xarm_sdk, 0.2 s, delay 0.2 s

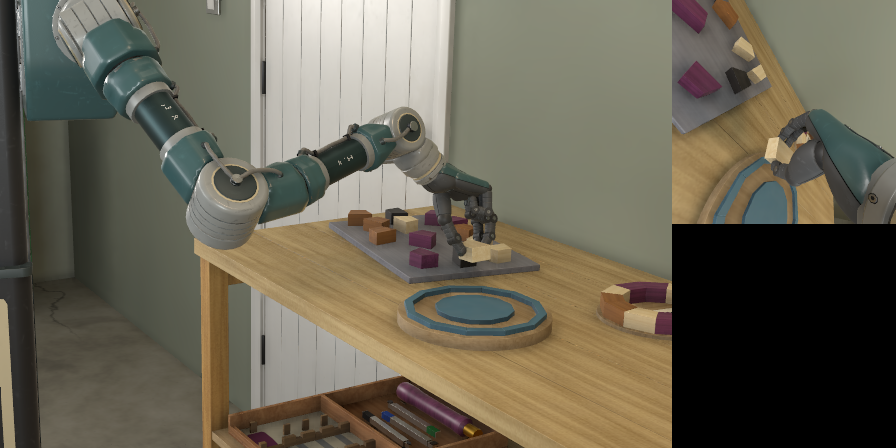R 616 -281 90, 19 -31 -93, 94 34 7, 27, tips 15 25 124, 23 67 125, 7 67 125, -10 42 56, -22 42 51. Base. Camera -103 -1838 565, 29 92 -25, 95 -30 2
arm.set_servo_cartesian([615.6, -281.0, 90.3, 175.5, 20.8, 108.5])
arm.set_gripper_position(238)
arm.move_thumb(15.0, 25.4, 124.2)
arm.move_index(23.5, 67.2, 125.5)
arm.move_middle(6.5, 67.3, 125.1)
arm.move_ring(-10.4, 42.5, 55.9)
arm.move_little(-21.8, 41.6, 51.3)
base.move(0.0, 0.0, 0.0)

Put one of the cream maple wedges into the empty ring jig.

arm.set_servo_cartesian([621.7, -329.7, 90.8, 174.9, 21.3, 89.7])
arm.set_gripper_position(108)
arm.move_thumb(16.2, 44.6, 119.0)
arm.move_index(22.3, 58.7, 123.2)
arm.move_middle(6.0, 57.6, 121.8)
arm.move_ring(-10.6, 42.7, 55.6)
arm.move_little(-21.4, 41.5, 51.3)
base.move(-0.1, -0.2, 0.0)
